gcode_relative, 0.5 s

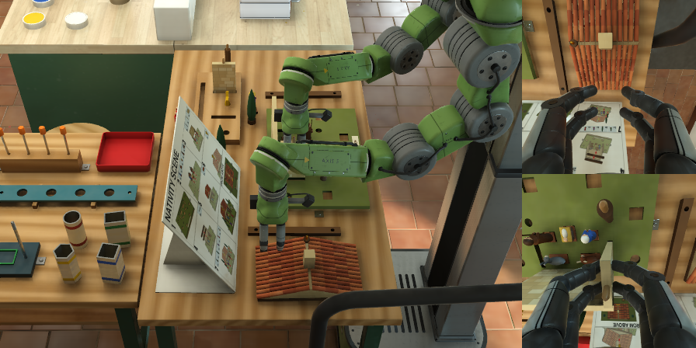R 418 -19 136, 0 -5 -100, 2 100 -5, 6, tips 18 -12 145, 18 9 144, -18 10 144, -18 -12 146. L 479 297 156, -1 1 -100, 1 100 1, 34, tips 18 25 146, 18 -25 146, -18 -25 146, -18 25 146. Base. Camera 516 1298 1383, -1 -70 -71, -100 0 1

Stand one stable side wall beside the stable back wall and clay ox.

T1 G91 G1 X-1.0 Y0.7 Z-5.7 A0.0 B0.0 C0.0 S0.0
T2 G91 G1 X0.0 Y0.0 Z0.0 A0.0 B0.0 C0.0 S33.3
